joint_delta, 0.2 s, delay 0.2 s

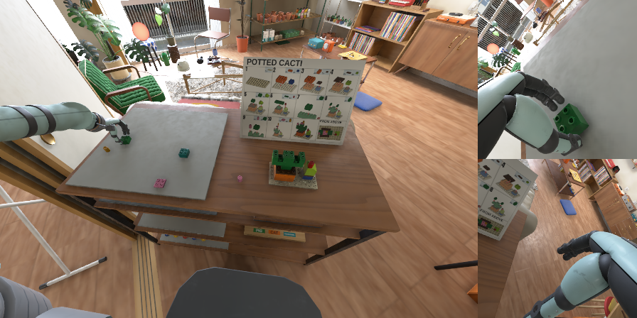R joints 112 97 -66 107 -132 124 -164, 449 -367 378, -8 3 -100, 90 -42 -8, 81, tips 13 -10 103, 18 89 104, 3 90 105. L joints 87 81 -112 67 119 -27 15, 584 549 35, 0 0 -100, -98 -18 1, 44, tips 13 -11 104, 20 -68 105, 5 -67 105. Torso joints 230. Base. Head 7 43. Camera 148 11 498, 62 9 -78, 12 -99 -2

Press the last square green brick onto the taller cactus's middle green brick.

Rt500500500 L487492504493501510494486t500493500i500508500m500508500 B500500500 E500500
